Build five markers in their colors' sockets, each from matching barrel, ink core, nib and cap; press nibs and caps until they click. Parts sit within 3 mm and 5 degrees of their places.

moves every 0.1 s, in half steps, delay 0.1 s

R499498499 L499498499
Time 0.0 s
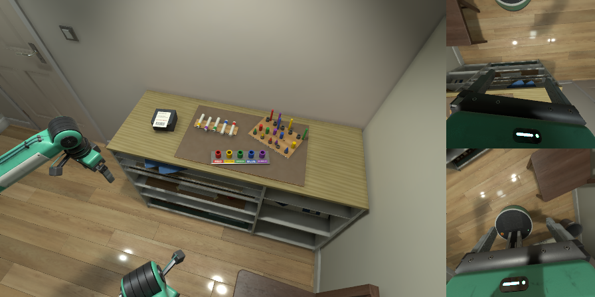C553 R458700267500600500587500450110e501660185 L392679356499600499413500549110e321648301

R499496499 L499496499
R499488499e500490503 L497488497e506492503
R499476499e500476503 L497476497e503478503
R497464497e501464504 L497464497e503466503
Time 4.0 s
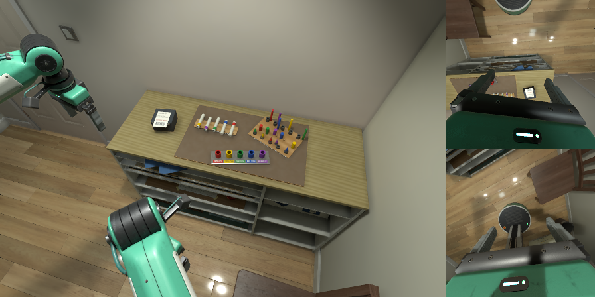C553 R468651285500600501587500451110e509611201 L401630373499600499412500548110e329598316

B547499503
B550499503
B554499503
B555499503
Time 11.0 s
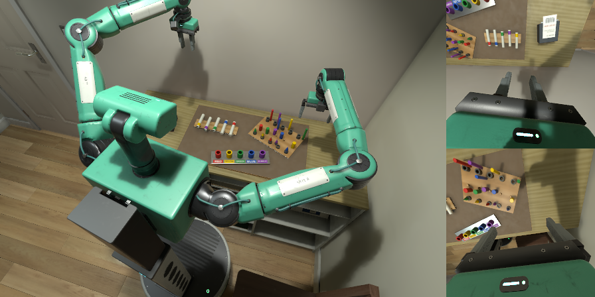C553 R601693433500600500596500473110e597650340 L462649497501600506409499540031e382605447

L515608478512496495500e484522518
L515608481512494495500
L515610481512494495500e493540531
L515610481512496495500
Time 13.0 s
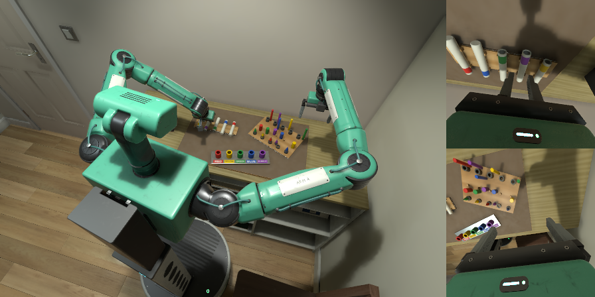C553 R601693433500600500596500473110e597650340 L478746481511590542404499526030e393647471

hold
hold
L496498498
L496496498
L496496498
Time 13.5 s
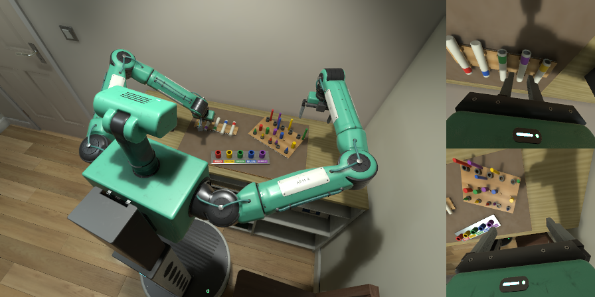C553 R601693433500600500596500473110e597650340 L477746481511590542404499527030e393647471

hold
hold
L496510501500498500500
L494520503
L496530501
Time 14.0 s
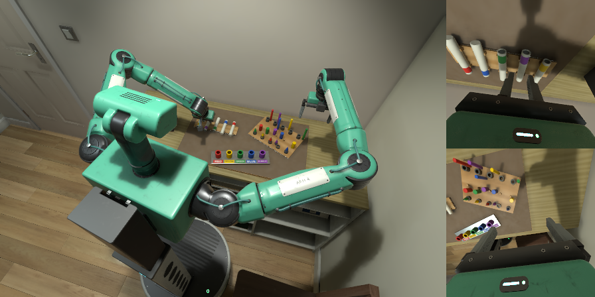C553 R601693433500600500596500473110e597650340 L477747481511590542403499526030e393648471

L497532500500500500500e500536508
L497528500e500542508
L497518500e495536507
Le496520504
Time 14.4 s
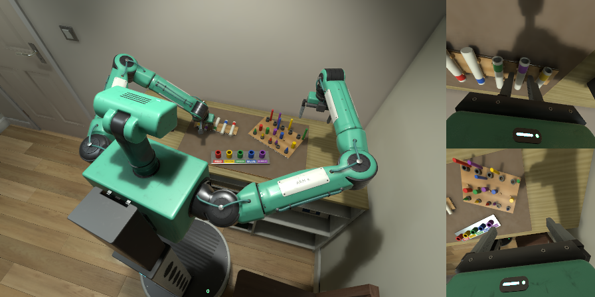C553 R601693433500600500596500473110e597650340 L477754482510590542403499526030e393654473

hold
hold
L497498500500500500483
hold
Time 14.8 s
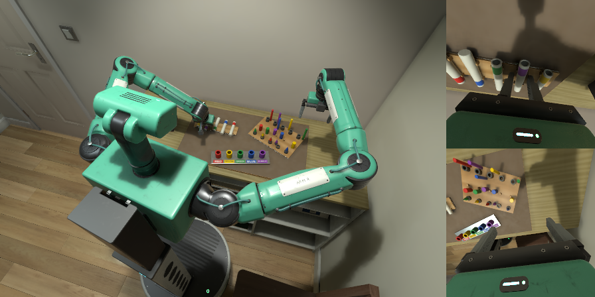C553 R601693433500600500596500473110e597650340 L477754481510590542403499526030e392657473

hold
hold
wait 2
L499480496490496498500
L499460493480492496500
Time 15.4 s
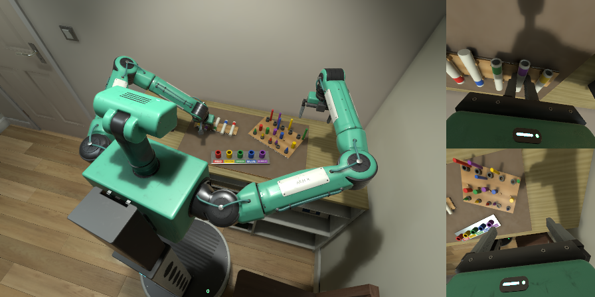C553 R601693433500600500596500473110e597650340 L477754482510590542403499526017e392657473

L505446487472488493500
L515448478466486493500
L535460468465484494500
L551476455465484494500e534508501
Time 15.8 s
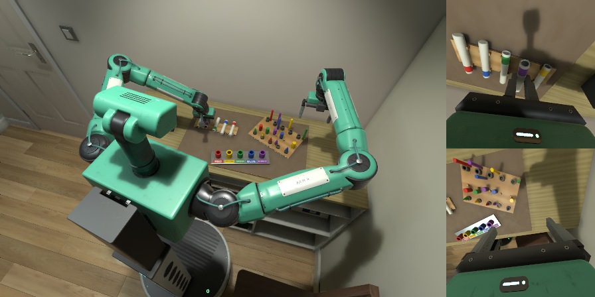C553 R601693433500600500596500473110e597650340 L479745479511596525402507517017e387654473

L562486449464484493500
L563488447465484491500
L563488447465484491500
L563486447465484491500
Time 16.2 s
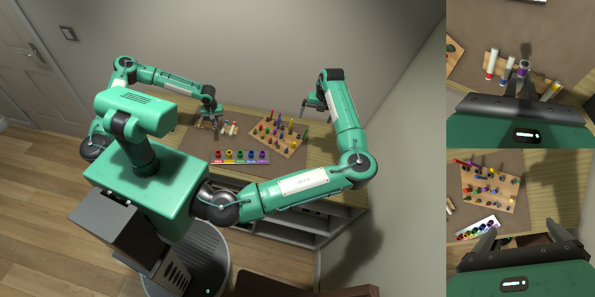C553 R602693433500600500596501473110e597650340 L491742469514599501401514502017e395657473

L563484447464484493500e538532500
L565484446464484493500e540534499
L563484447465484491500e541538497
L562484449465484491500e543542496
